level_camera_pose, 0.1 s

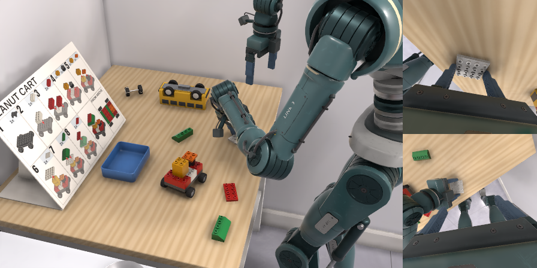R 177 626 1160, 0 100 0, 61 0 79, 110. L 132 823 1113, 31 91 29, -69 1 73, 63. Base. Camera 840, 0 59 81, 100 -1 0
R544657540500600500561500579110 L533706528531591529431501573063 B500500500

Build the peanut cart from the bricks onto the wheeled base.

L531698527531591529431501572051
